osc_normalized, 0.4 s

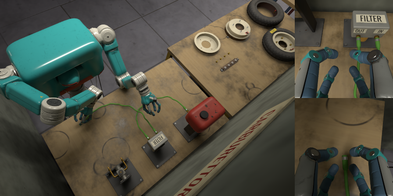R 299 -97 53, 18 -69 -70, -80 32 -51, 32, tips 0 -23 123, 23 0 123, 0 23 123, -23 0 123. L 543 267 170, 74 1 -67, 49 -70 53, 32, tips 0 23 123, 22 0 123, 0 -23 123, -23 0 123. Base. Camera 756 -68 1164, -28 32 -90, 61 79 9

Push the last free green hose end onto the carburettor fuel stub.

[-0.002, 0.003, -0.012, 0.000, 0.000, 0.000, 0.49, 0.000, 0.000, 0.000, 0.000, 0.000, 0.000, 0.000, 0.000, 0.000, 0.000, 0.000, 0.000, 0.000, 0.000, 0.000, 0.000, 0.000, 0.000, 0.49, 0.000, 0.000, 0.000, 0.000, 0.000, 0.000, 0.000, 0.000, 0.000, 0.000, 0.000, 0.000, 0.000, 0.000, 0.000]
